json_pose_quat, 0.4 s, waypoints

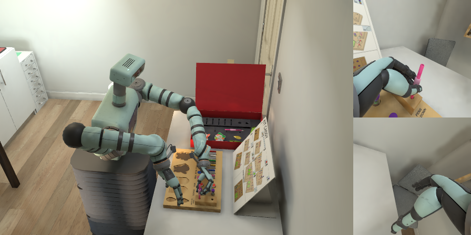R 400 -473 299, 0 0 -100, 64 -77 0, 81, tips 13 -10 103, 18 89 104, 3 90 105. L 485 -277 99, -43 -72 -55, -86 51 0, 8, tips 13 -29 105, 18 -49 105, 3 -49 106. Base. Camera 562 -1288 1266, -13 80 -59, 99 14 -4
{"right": {"position": [0.400, -0.473, 0.299], "rotation": [0.001, -0.941, -0.339, 0.000], "gripper": 0.081, "thumb": [0.013, -0.010, 0.103], "index": [0.018, 0.089, 0.104], "middle": [0.003, 0.090, 0.105]}, "left": {"position": [0.485, -0.277, 0.099], "rotation": [0.413, 0.436, -0.764, 0.234], "gripper": 0.008, "thumb": [0.013, -0.029, 0.105], "index": [0.018, -0.049, 0.105], "middle": [0.003, -0.049, 0.106]}, "base": [0.000, 0.000, 0.000]}

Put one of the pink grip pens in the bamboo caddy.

{"right": {"rotation": [0.000, -0.941, -0.339, 0.000]}, "left": {"position": [0.486, -0.272, 0.103], "gripper": 0.011, "thumb": [0.013, -0.027, 0.105], "index": [0.018, -0.050, 0.106], "middle": [0.003, -0.050, 0.106]}}
